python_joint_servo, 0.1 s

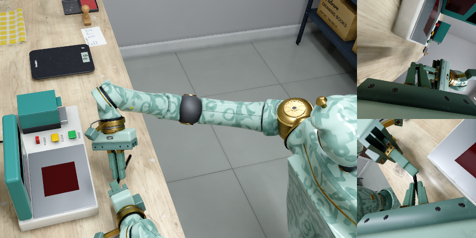R joints 89 36 -35 70 143 -137 -154, 633 -241 961, 2 58 -82, 85 -44 -29, 8. L joints 85 -9 -45 53 108 -65 68, 650 -202 959, 9 -94 -32, 19 -30 93, 7. Torso joints 169. Camera 746 468 1895, -25 -66 -71, -95 30 6
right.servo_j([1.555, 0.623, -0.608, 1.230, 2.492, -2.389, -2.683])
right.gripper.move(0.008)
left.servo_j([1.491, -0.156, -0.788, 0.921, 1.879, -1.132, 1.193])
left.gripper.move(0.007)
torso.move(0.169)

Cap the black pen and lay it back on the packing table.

right.servo_j([1.557, 0.626, -0.610, 1.229, 2.494, -2.393, -2.682])
right.gripper.move(0.000)
left.servo_j([1.492, -0.152, -0.786, 0.920, 1.883, -1.137, 1.192])
left.gripper.move(0.031)
